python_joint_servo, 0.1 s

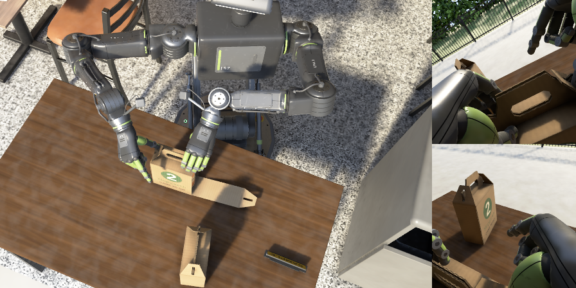R joints 79 88 -62 118 93 -49 56, 463 -302 203, 20 61 -76, 97 -20 10, 70, tips 17 -11 123, 16 106 124, 6 43 74, -10 40 66, -21 39 59. L joints 109 0 -93 100 -129 69 -85, 453 -195 182, 24 -28 -93, -89 32 -33, 24, tips 16 -32 122, 21 -71 125, 4 -69 125, -12 -70 121, -27 -71 109. Torso joints 271. Base. Camera 1039 -216 1511, -43 8 -90, 7 100 5
right.servo_j([1.379, 1.543, -1.076, 2.063, 1.621, -0.857, 0.977])
right.gripper.move(0.070)
right.move_thumb(0.017, -0.011, 0.123)
right.move_index(0.016, 0.106, 0.124)
right.move_middle(0.006, 0.043, 0.074)
right.move_ring(-0.010, 0.040, 0.066)
right.move_little(-0.021, 0.039, 0.059)
left.servo_j([1.897, 0.008, -1.619, 1.747, -2.253, 1.202, -1.481])
left.gripper.move(0.024)
left.move_thumb(0.016, -0.032, 0.122)
left.move_index(0.021, -0.071, 0.125)
left.move_middle(0.004, -0.069, 0.125)
left.move_ring(-0.012, -0.070, 0.121)
left.move_little(-0.027, -0.071, 0.109)
torso.move(0.271)
base.move(0.000, 0.000, 0.000)

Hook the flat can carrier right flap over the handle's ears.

right.servo_j([1.378, 1.542, -1.077, 2.068, 1.607, -0.853, 0.992])
right.gripper.move(0.068)
right.move_thumb(0.020, -0.009, 0.123)
right.move_middle(0.006, 0.044, 0.073)
left.servo_j([1.895, 0.008, -1.621, 1.749, -2.253, 1.202, -1.479])
left.gripper.move(0.036)
left.move_thumb(0.015, -0.018, 0.125)
left.move_index(0.021, -0.069, 0.125)
left.move_middle(0.004, -0.070, 0.125)
left.move_little(-0.028, -0.072, 0.109)
